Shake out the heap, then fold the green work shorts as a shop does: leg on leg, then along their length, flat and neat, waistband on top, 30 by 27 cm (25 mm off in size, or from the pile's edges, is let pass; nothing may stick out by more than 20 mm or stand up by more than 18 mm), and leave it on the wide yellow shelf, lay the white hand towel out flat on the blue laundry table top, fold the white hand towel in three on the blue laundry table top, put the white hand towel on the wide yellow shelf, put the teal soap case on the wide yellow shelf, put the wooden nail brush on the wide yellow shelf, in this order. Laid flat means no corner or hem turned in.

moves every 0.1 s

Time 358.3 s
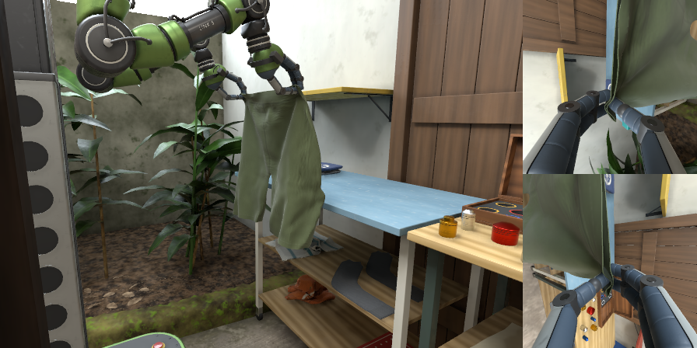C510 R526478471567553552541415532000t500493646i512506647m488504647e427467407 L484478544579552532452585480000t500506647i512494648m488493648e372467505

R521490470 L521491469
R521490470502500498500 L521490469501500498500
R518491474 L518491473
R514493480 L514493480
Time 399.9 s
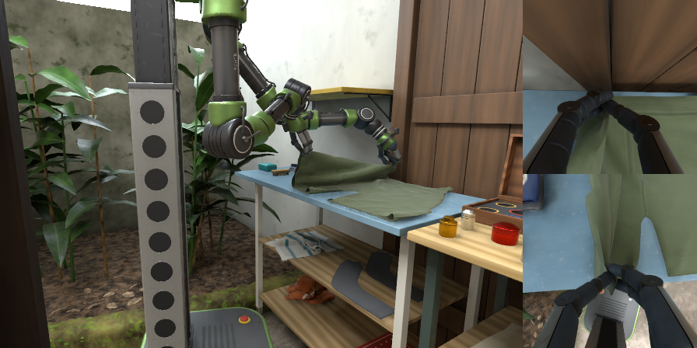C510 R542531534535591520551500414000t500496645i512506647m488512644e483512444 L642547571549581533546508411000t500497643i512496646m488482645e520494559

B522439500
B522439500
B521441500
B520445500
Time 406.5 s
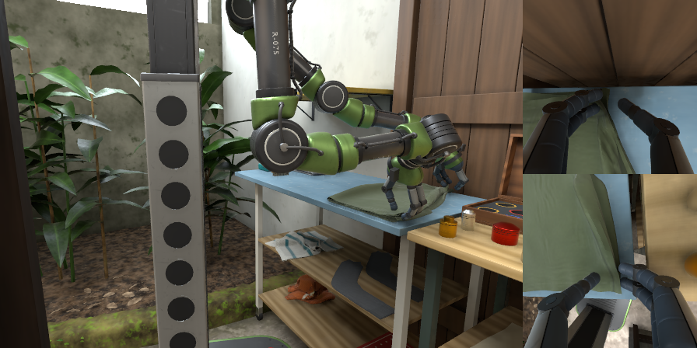C510 R594559448513595530549520415027t500477646i512521647m488521647e510512403 L671558523541582540544520413024t500521646i512481647m488479647e557483513

Li500498500
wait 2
R501499498 L500498498
R502498495499499499500 L501498495499500499500
R505497491497499498500 L503497491497499498500
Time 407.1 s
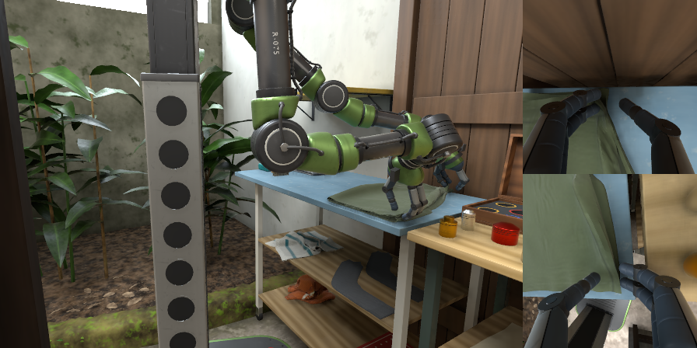C510 R594559447513595530549520415026t500478646i512521647m488521647e510512403 L671558522542582540544520413025t500522646i512479647m488479647e557483513

R506496489496500497500 L504496488496499497500
R506493489495500495500 L503493488494500496500
R504490491494500493500 L501490488493500495500
R502487493494500492500 L498488491493500494500
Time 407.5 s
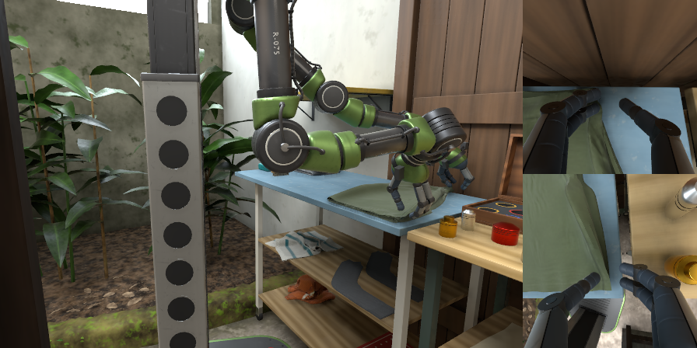C510 R597557444517595525550514415026t500478646i512521647m488521647e510512403 L673557519544582536545514412026t500522646i512479647m488479647e556484513

R501484495495501492500 L496486492494500494500
R500483497496501493500 L495486494495500495500
R500484498497500494500 L495485495496500496500
R500487498498500495500 L496487496497500497500
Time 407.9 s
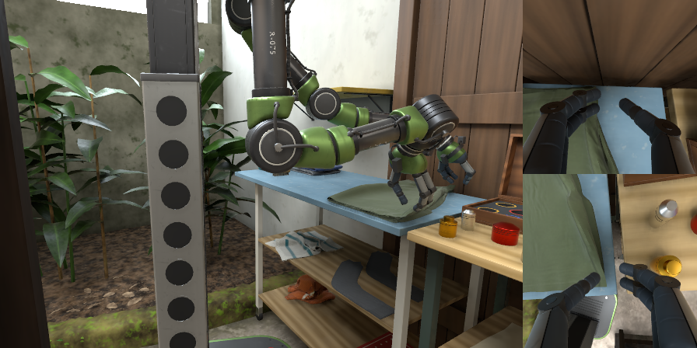C510 R598551442526595519550503414026t500478646i512521647m488521647e507512402 L672551516550581529546504411026t500522646i512479647m488479647e551489513

R500490499498500496500 L496490497498501497500
L497494498
R499497500 L498497499499500499500
L499498500
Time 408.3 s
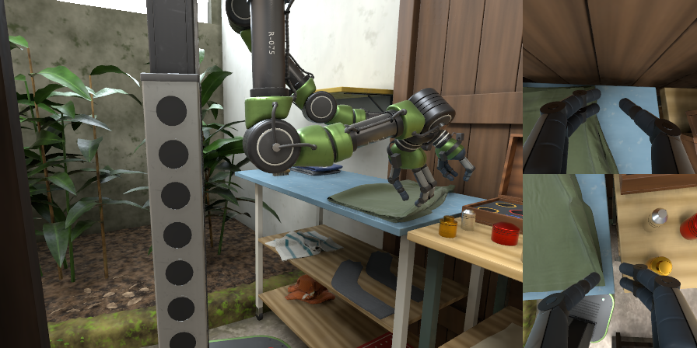C510 R598549442530594517550500414026t500478646i512521647m488521647e506512402 L671549515552581527546501411026t500522646i512479647m488479647e548491513

hold
hold
R500490501501502498500t500492500i500508500m500508500 L493493497501502499500t500508500i500492500m500493500
R501480503502504495500t500483500i500516500m500517500 L487486494501503497500t500516500i500484500m500485500
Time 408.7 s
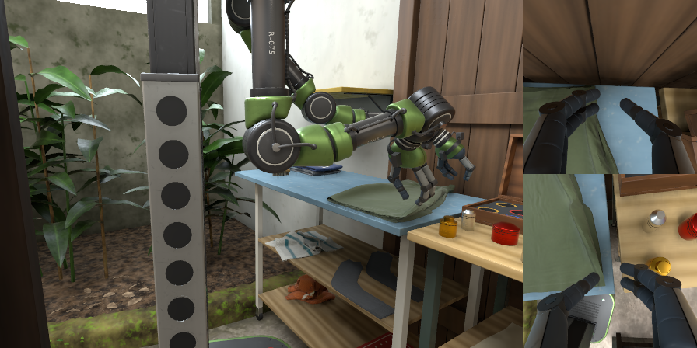C510 R598547442531593518549500413033t500475646i512524647m488524647e506512402 L670548514553581527545501411032t500525646i512476647m488476647e548492513

R503466505504508491500t500476500i500524500m500524500 L478478490502506496500t500524500i500477500m500477500
R504457507505510489500t500473500i500527500m500528500 L471472488502507494500t500527500i500473500m500473500
R506450507506512488500t500472500i500529500m500529500 L465470487502508493500t500528499i500471499m500471499
R508448507506512487500t500476499i500525499m500522499 L462471488502509493500t500521499m500479499
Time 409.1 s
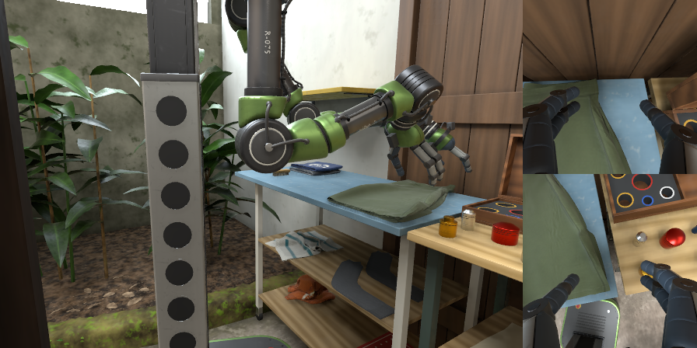C510 R600532444545588518538500408096t500443646i512556648m488556648e503512401 L660538510561576524537500407093t500556646i512445647m488445647e536500512

R510449507505512487500t500484499i500517499m500517499 L460473491502510494500t500512499i500487499
R511450508504511486500m500509499 L457474495502511494500
R512450508504511486500 L454477500502511494500i500498500m500498500
R511453508504511487500 L453479505502510494500
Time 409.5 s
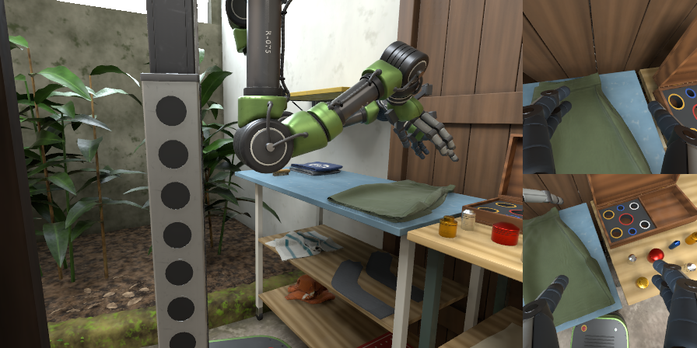C510 R605514447561578515525499403119t500431645i512568647m488568647e502512401 L645530508569570517525500403109t500564645i512437646m488437647e520507512

R510460506503509490500 L459483506502508495500
R508470505502507492500 L468488506501506496500
R505483503 L481494503500504497500
R502492501 L491497502500502499500
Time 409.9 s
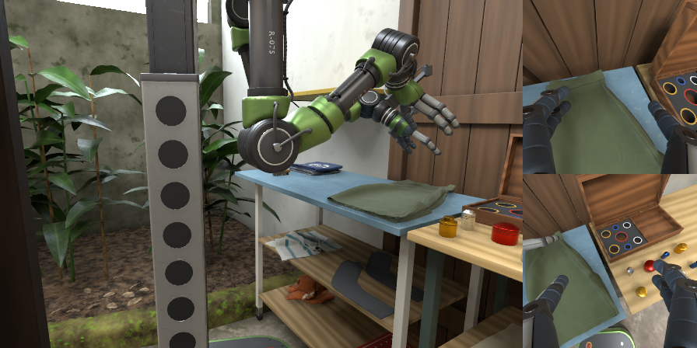C510 R608504448568572512517500402119t500431645i512568647m488568647e505512401 L635526510573567513518500402109t500564645i512437646m488437647e509510513

hold
hold
hold
B500499504
B501497516
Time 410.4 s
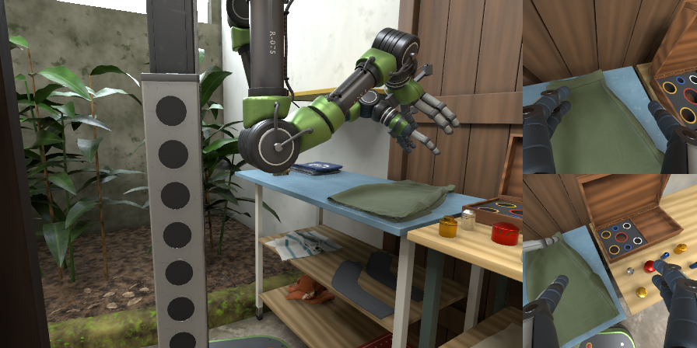C510 R608504449568572512518500402119t500431645i512568647m488568647e505512401 L635526511573567513518500402109t500564645i512437646m488437647e508510513

B502493533
B503490549
R500500499 B503488561
B503487566
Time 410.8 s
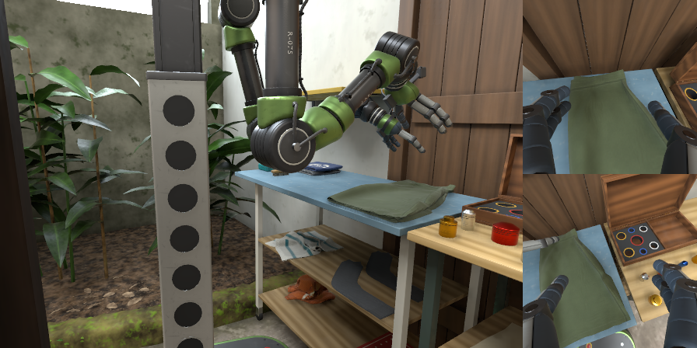C510 R609504460566572519528500404119t500431645i512568647m488568647e514512402 L629526524571567521528500404109t500564645i512437646m488437647e502510513

B503487566
B503488561
B503490552
B502493537
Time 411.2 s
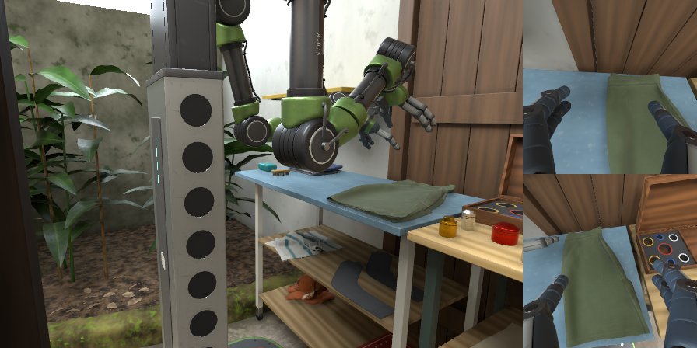C510 R608504481561572533547500412119t500431645i512568647m488568647e525512404 L614525548565567535547500412109t500564645i512437646m488437647e493510511

B501497519
hold
hold
hold
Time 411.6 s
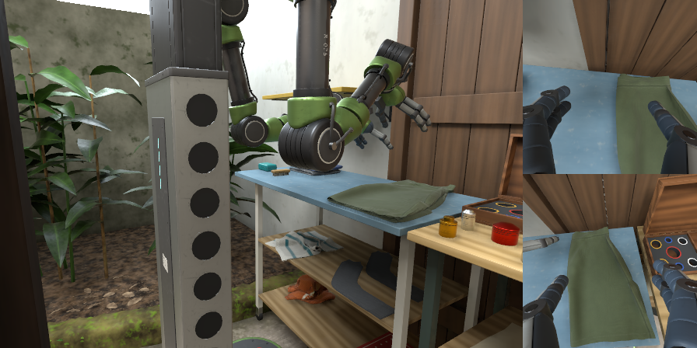C510 R607504485560572535550500414119t500431645i512568647m488568647e527512405 L611526552564567537550500414109t500564645i512437646m488437647e491510511

hold
R500500499501500500500
hold
hold
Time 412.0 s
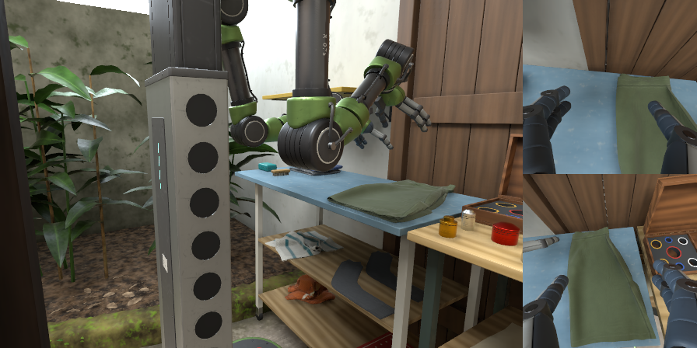C510 R607504485560572535550500414119t500431645i512568647m488568647e527512405 L611526552564567537550500414109t500564645i512437646m488437647e491510511

hold
R501507501499499501500t500506500i500495500m500495500 L494502495499500502500t500495500i500505500m500505500
R505515503498498502500t500512500i500488500m500488500 L489506489498500504500t500488500i500512500m500512500
R509527505497496504500t500512500i500488500m500488500 L482511480496500507500t500488500i500512500m500512500
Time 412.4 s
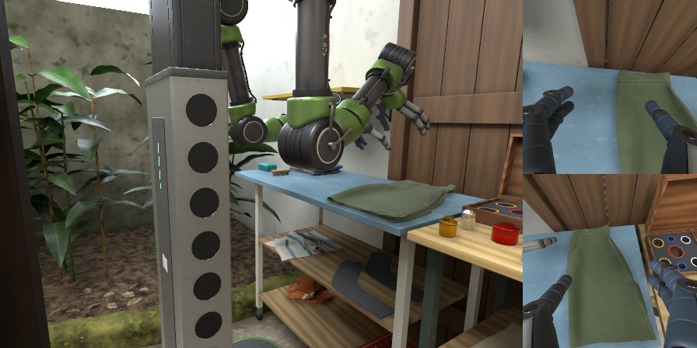C510 R608508485558573535552500414104t500439646i512560647m488560647e527512405 L609527550562569536550500414096t500557646i512444647m488444647e490510510

R512535506497495505500t500512500i500488500m500488500 L477516474494500509500t500488500i500512500m500512500
R514540507496494506500t500512500i500488500m500488500 L475518472494500511500t500488500i500512500m500512500
R514542507496494506500t500512500i500488500m500488500 L475520472493500512500t500488500i500512500m500512500
R514542507495494506500t500512500i500488500m500488500 L478521472493500513500t500488500i500512500m500512500
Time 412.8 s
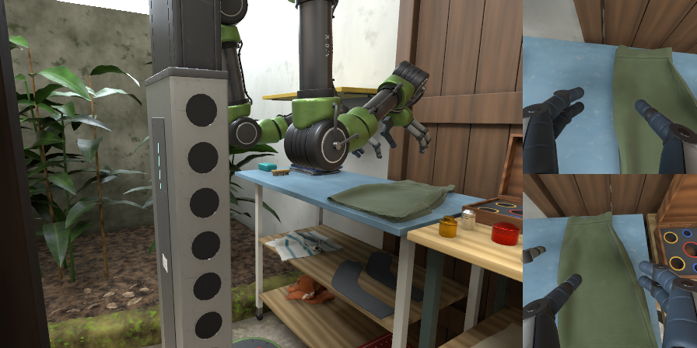C510 R613522488550579535557500418077t500453645i512547647m488547647e530512408 L601534540552580530550500414068t500543646i512458646m488458647e486511507

R513543506495494507500t500512500i500488500m500488500 L480523473492500514500t500488500i500512500m500512500
R514542505494494507500t500512500i500488500m500488500 L483525473492500514500t500488500i500512500m500512500
R514543504494494508500t500512500i500488500m500488500 L485527474491500514500t500488500i500512500m500512500
R515542502493494508500t500512500i500488500m500488500 L487530475491500515500t500488500i500512500m500512500
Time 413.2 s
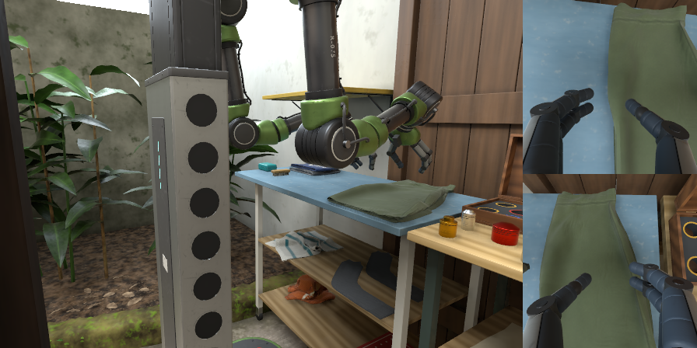C510 R618536490542585533563500422053t500465646i512535647m488535647e536512411 L595542532540589523550500414044t500531646i512469647m488469647e484512506

R515541499492494509500t500512500i500488500m500488500 L489531476491500515500t500488500i500512500m500512500
R513539497492494509500t500512500i500488500m500488500 L492530481491501516500t500496499i500503499m500503499
R511536496493494508500t500512500i500488500m500488500 L495529486491500514500t500489496i500509497m500509497
R506531497495496506500t500512500i500488500m500488500 L497525492494500510500t500498500i500501500m500501500
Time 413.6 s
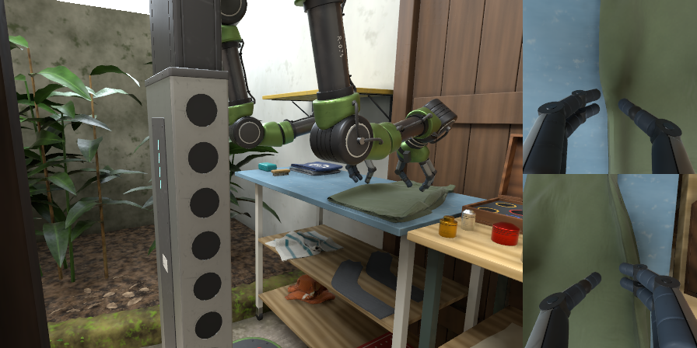C510 R623552489529592527569500428022t500481646i512520647m488520647e544511416 L592554524521597512550500414021t500518644i512480645m488480645e489511507

R503525497t500503499i500497499m500498499 L498520496t500491498i500507499m500507499
R500515498t500511496i500491497m500491497 L499512499t500487495i500510497m500511497
R499506498t500501500i500498500m500497500 Lt500501501i500500501m500500501
Rt500509497i500493498m500492498 L499501500t500506503i500498502m500497502
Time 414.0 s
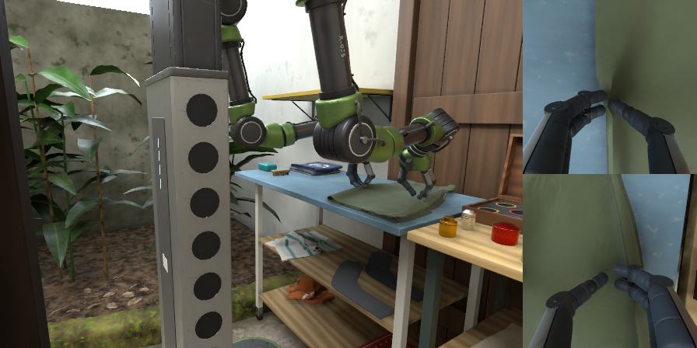C510 R623557488527593526570500428007t500489644i512513645m488513645e546510417 L591559524518598511550500414005t500509641i512487644m488487644e490511507

Rt500514494i500488496m500489496
Rt500499501i500501501m500501501 Li500498501
Rt500503499i500497499m500497499 Lt500502500
Rt500492504i500504503m500504503
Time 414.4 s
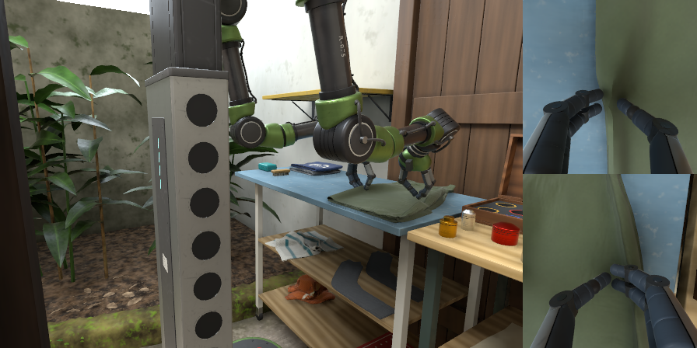C510 R623557488527593526569500428000t500493643i512509645m488509645e546510417 L591559524518598511550500414019t500518646i512482647m488482647e490511507

Rt500500501i500499500m500500501
Rt500504499i500496499m500497499
Rt500497502i500501501m500501501
Rt500495502m500502501
Ri500504502
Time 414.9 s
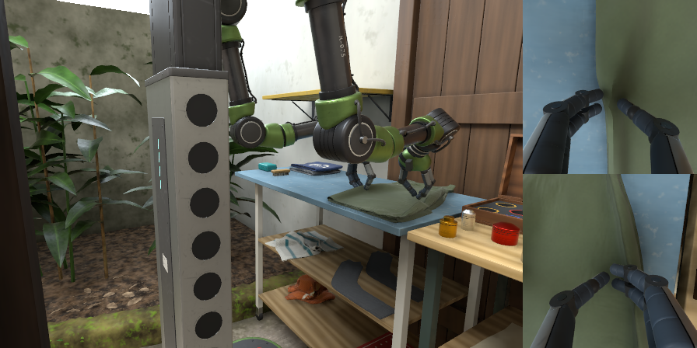C510 R623557488527593526569500428003t500490645i512509646m488510646e546510417 L591559524518598511550500414020t500519645i512482647m488482647e490511507

hold
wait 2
L500501500
L500502500
L500504500
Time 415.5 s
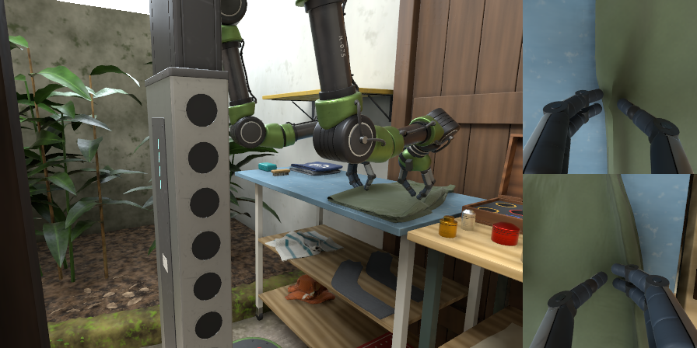C510 R623557488527593526569500428006t500488646i512511647m488511646e546510417 L592559524518598511550500414020t500519645i512482647m488482647e490511507

L500504500
L500504500
L500504500
L500504500
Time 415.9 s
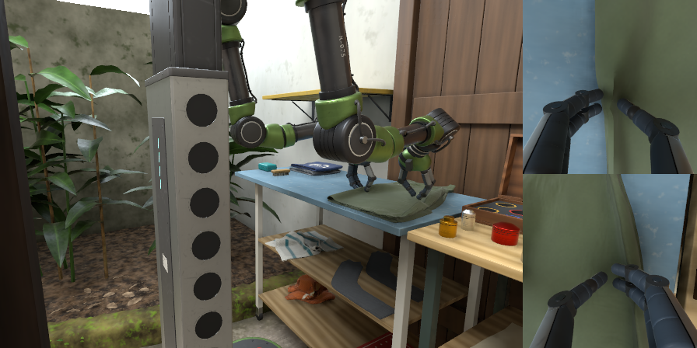C510 R623557488527593526569500428006t500488646i512511647m488511646e546510417 L592561524518598511550500414020t500519645i512482647m488482647e490511508

L500504500
L500504500
L500504501
L500505501
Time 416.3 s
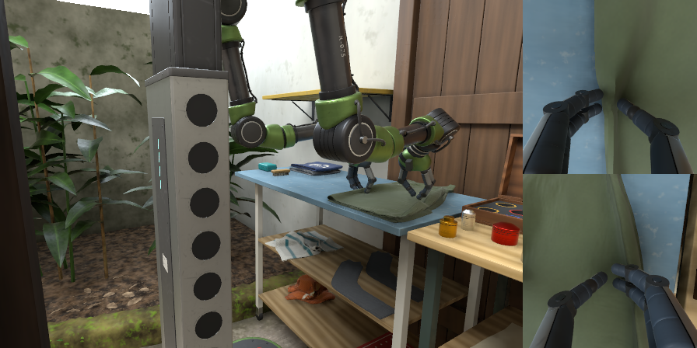C510 R623557488527593526569500428006t500488646i512511647m488511646e546510417 L592562524518598511550500414019t500519645i512482647m488482647e490511508

hold
L499504500t500501501
R500500500
hold
hold
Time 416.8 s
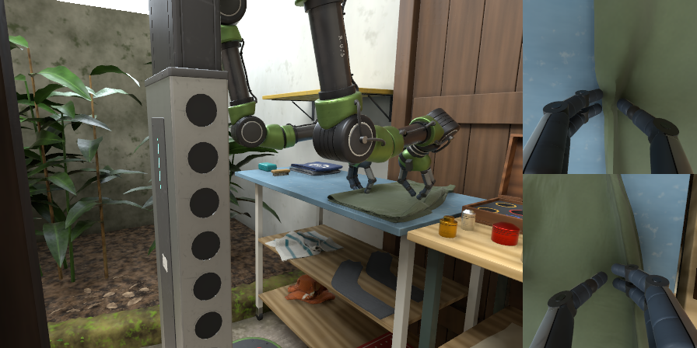C510 R623557488527593526569500428006t500488646i512511647m488511646e546510417 L592563524518598511550500414019t500518645i512482647m488482646e491510508

R500503499 L499505500
R501506498
R505509495 L499504500
R510508492 Lt500502501
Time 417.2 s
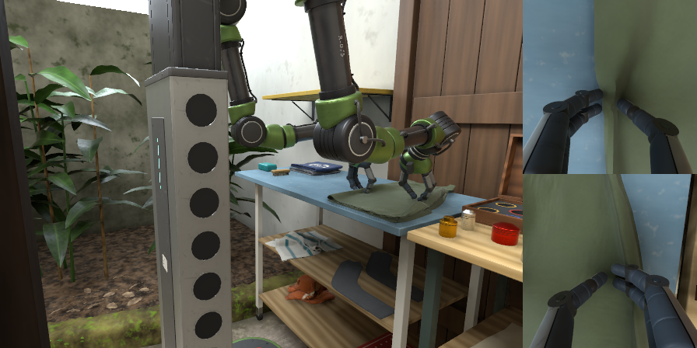C510 R624559487527593526569500428006t500488646i512511647m488511646e546510417 L592563524519598511550500414019t500518645i512482647m488482646e491511508

R514506489
R514503487
R515501485
R515500485 L499503500
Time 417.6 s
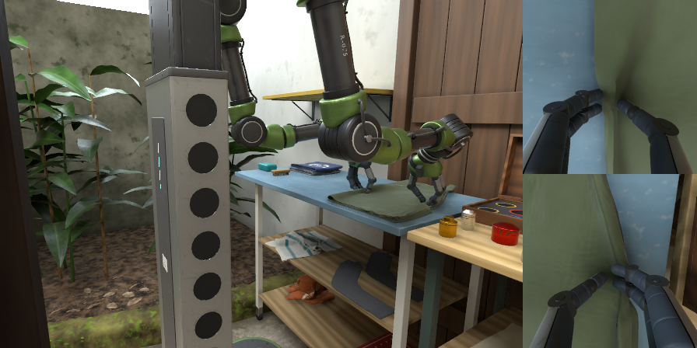C510 R629561483527593526570500428006t500488646i512511647m488511646e549510417 L592563524518598510550500414019t500518645i512482647m488482646e491511508

R516500485
R515499486
R514499486 L499504500t500503501
R513497487 Lm500500501
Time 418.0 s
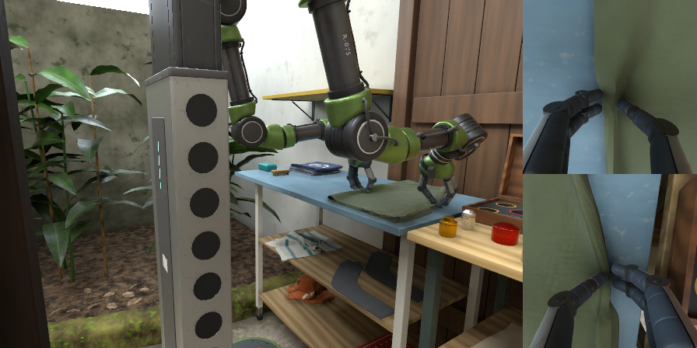C510 R635561478527593526570500428006t500488646i512511647m488511646e552509417 L592562524519598510550500414019t500519645i512482647m488482646e491511508

R510491490
R505485494
R502481497
R500480499t500502499
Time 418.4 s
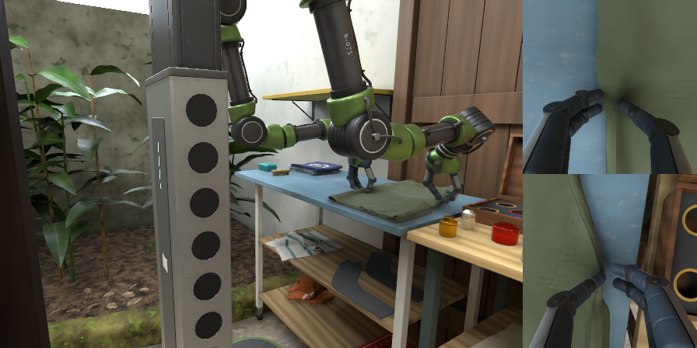C510 R637556475527593526570500428008t500486646i512511647m488511646e554508417 L592562524518598511550500414020t500520646i512482647m488482647e491511508

R500482500t500503499
R500486500
R500491500
Rt500504498 Lt500501501
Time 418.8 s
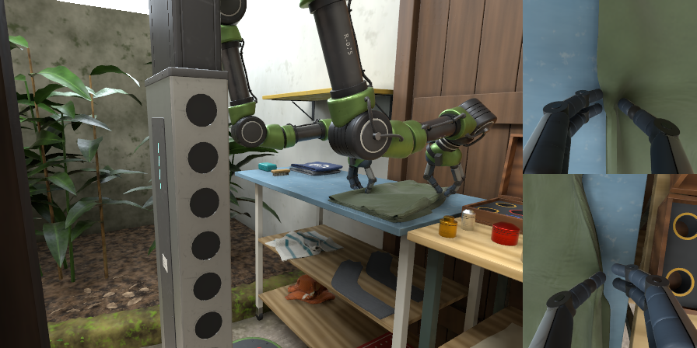C510 R637551476527593526570500428008t500486646i512511647m488511646e554508417 L592562524519598511550500414021t500520646i512482647m488482647e491511508

hold
Rt500505498 Lm500499500
hold
L498504500
Rt500505499 Lt500500501
Lt500500501
R499497498501500499500t500497499i500507500m500507500 L498501500t500507500i500493500m500492500
R497490497502500497500t500486499i500516500m500516500 L498494500502500499500t500518499i500485500m500484500
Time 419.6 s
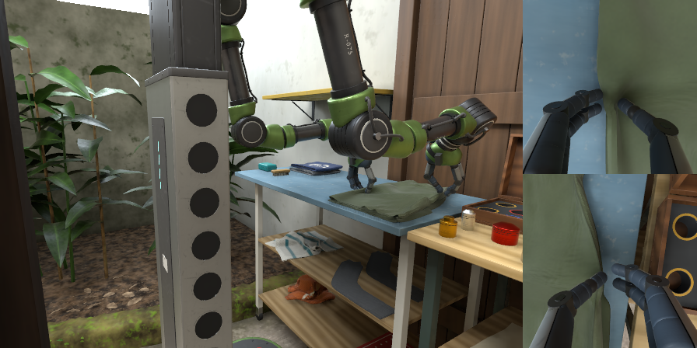C510 R637551476527593526570500428006t500487646i512511647m488511646e554508417 L593562524519598510550499414020t500520646i512482647m488482647e491511508

R493480496504501495500t500475498i500522500m500522500 L497485500503500497500t500529498i500477500m500478500
R488469496506502493500t500471500i500527500m500525500 L497472499504500494500t500538496i500473500m500474500
R484461495508503492500t500471500i500529500m500529500 L497464500505501492500t500530498i500472500m500473500
R482459494508503491500t500474501i500528500m500528500 L497462500505502490500t500515500
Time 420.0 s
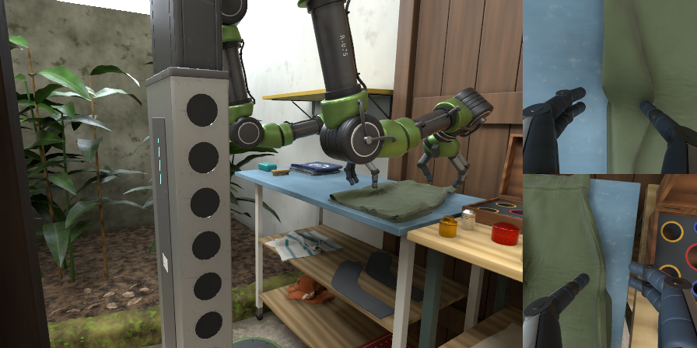C510 R635544474533589530568500427055t500462645i512535647m488534647e548510414 L592556524523596514550500414076t500551644i512458647m488458647e487511506

R482461495507503492500 L500465503506504489500t500503501
R483465497506504492500i500510499 L505468507506507487500
R483468499506505493500 L512471512506510485500t500498501
R482470500505505494500 L519473516506511484500
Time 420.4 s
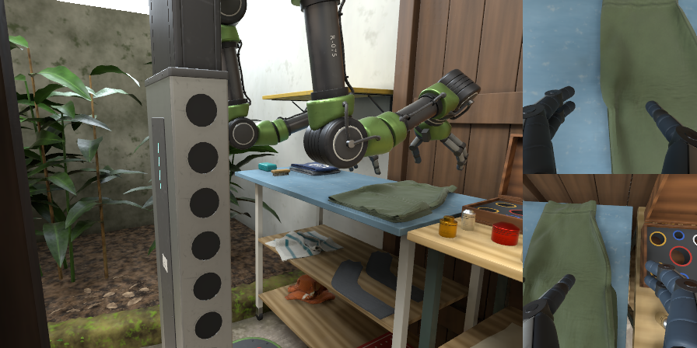C510 R629530473543583536565499424099t500441646i512557647m488557647e539512411 L593544526537591518545500411100t500560645i512443647m488443647e484512506

R480470500505505494500 L524474519507511484500
R479471501505505494500 L528475522507511485500
R481473501505505495500 L528477522506510487500i500499500
R484478501504504496500 L524481519504508489500
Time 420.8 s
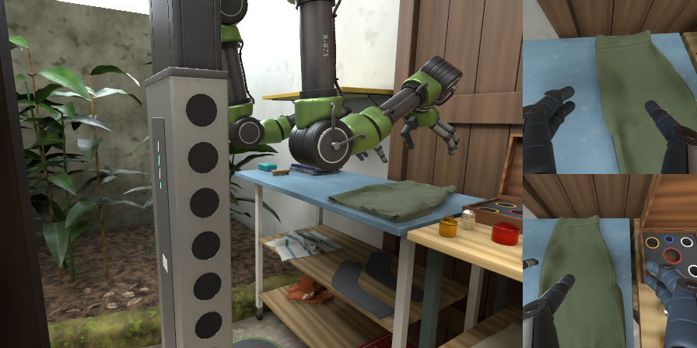C510 R623520473551577538560499420100t500441646i512558647m488558647e531512408 L603535533556581519532499405099t500559645i512443647m488443647e489511509

R489484501 L516487513503505492500
R493492500501501498500 L508493507
L503497502501501498500
L500498500
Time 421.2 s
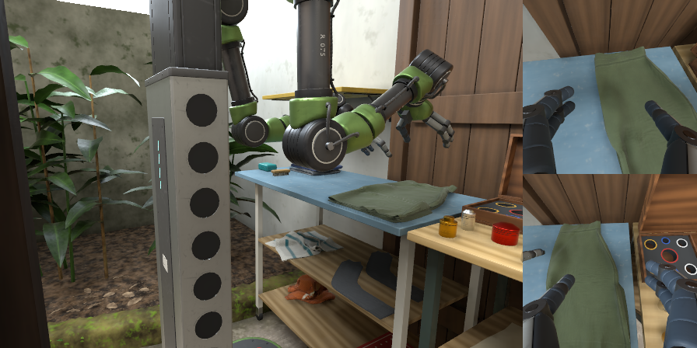C510 R619515474555574538558500418100t500441646i512558647m488558647e528512407 L609531537564575517526500403099t500559645i512442647m488443647e492510510

R499499500
hold
hold
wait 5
R497505500499500502500t500506500i500493500m500494500 L494503495499499502500t500493500i500506500m500506500
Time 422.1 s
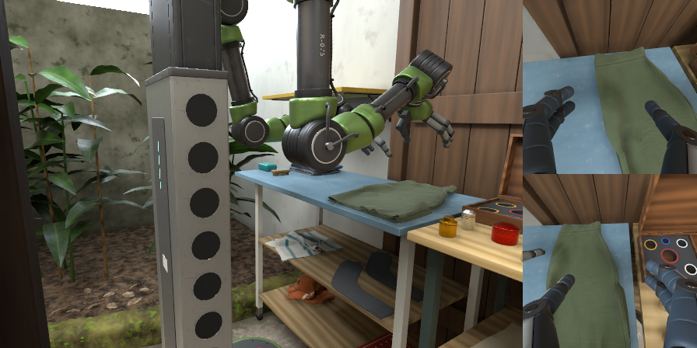C510 R619515474555574538558500418100t500441646i512558647m488558647e528512407 L608530537564575517526500403099t500559645i512442647m488443647e492510510

R494512500498500503500t500511500i500488500m500489500 L487506490499497504500t500488500i500511500m500511500
R491522500496500506500i500488500m500489500 L479511483498495507500t500488500i500511500m500511500
R488529500495499507500t500511500i500488500m500489500 L473514477497493509500t500488500i500511500m500511500
R487533500494499509500t500511500i500488500m500488500 L470517474496491511500t500488500i500511500m500511500
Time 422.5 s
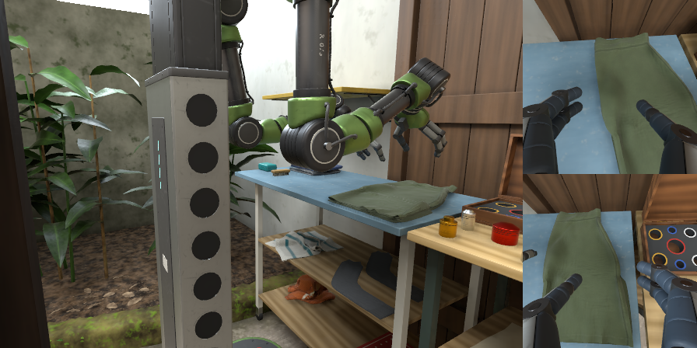C510 R616523474549580535558500419074t500453646i512544646m488545647e527512406 L601535531556580519532500405073t500545645i512455647m488455647e487511508

R487534500494499509500t500511500i500488500m500488500 L469520473495491512500t500488500i500511500m500512500
R488534500494499509500t500511500i500488500m500488500 L470521474495491512500t500488500i500512500m500512500
R488535501493499509500t500512500i500488500m500488500 L471522474495492512500t500488500i500512500m500512500
R489534501493499509500t500512500i500488500m500488500 L471523473495493511500t500488500i500512500m500512500
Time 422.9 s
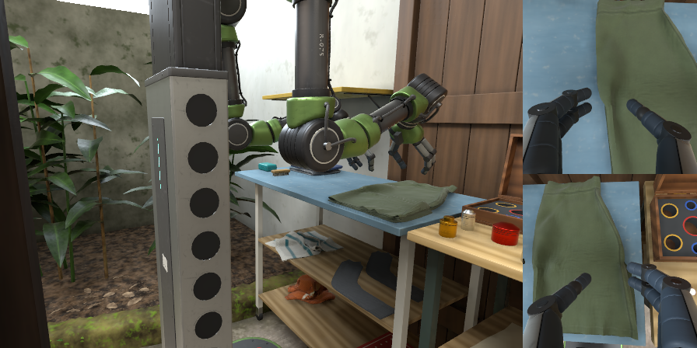C510 R612535474540587529559500419047t500467646i512530647m488531647e527512406 L590543522542589520542500409045t500531646i512468647m488469647e480512504

R490532501494499509500t500513500i500488500m500488500 L472524473494495511500t500488500i500513500m500512500
R491531501494498508500t500513500i500488500m500487500 L473524473494496511500t500488500i500513500m500513500
R492532502494498508500t500513500i500488500m500487500 L475525475494496511500t500489500i500513500m500513500
R494534502494498508500t500507500i500495500m500494500 L480528480494496511500t500496499i500503499m500504499
